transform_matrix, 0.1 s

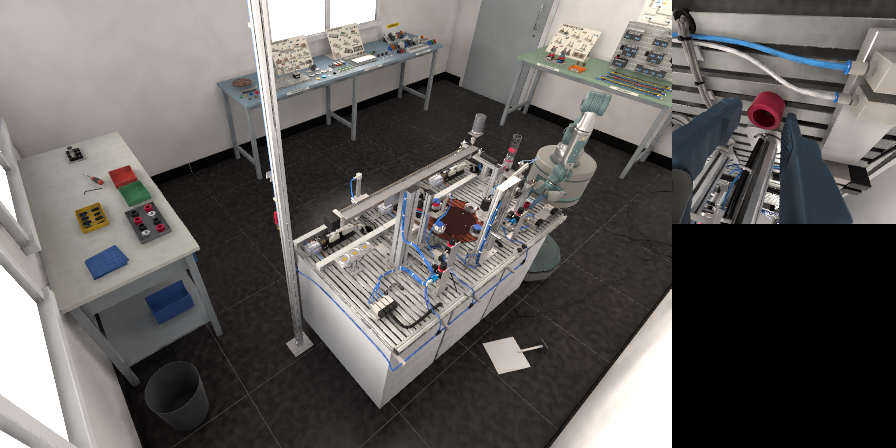R 448 62 828, 38 -19 -91, 25 96 -9, 50. Base. Camera 2384 669 2240, -45 -57 -68, -78 62 0
matrix: -0.890 0.253 0.380 0.448 0.193 0.963 -0.189 0.062 -0.413 -0.094 -0.906 0.828; gripper: 0.050
base: 0.000 0.000 0.000

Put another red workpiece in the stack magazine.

matrix: -0.889 0.254 0.380 0.450 0.194 0.963 -0.189 0.060 -0.414 -0.094 -0.905 0.822
